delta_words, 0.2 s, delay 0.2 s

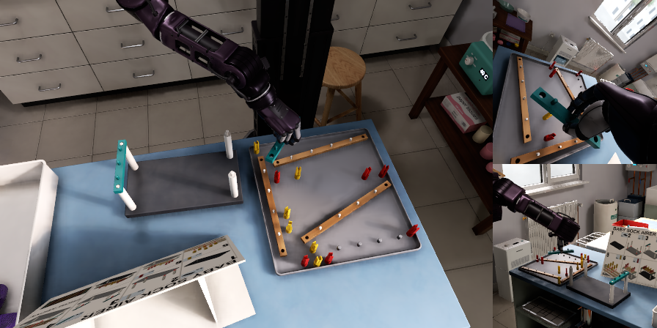R 69 643 480, 1 100 -1, 87 -1 -50, 14, tips 13 25 105, 20 52 105, 6 52 105, -9 35 49, -18 34 44. Base. Camera 809, -2 84 53, 100 3 0

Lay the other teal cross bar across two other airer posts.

R left 63 up 5 near 8 ccw 18 close 14t501506498i499497499m500496499r500500500l500500500 B500500500
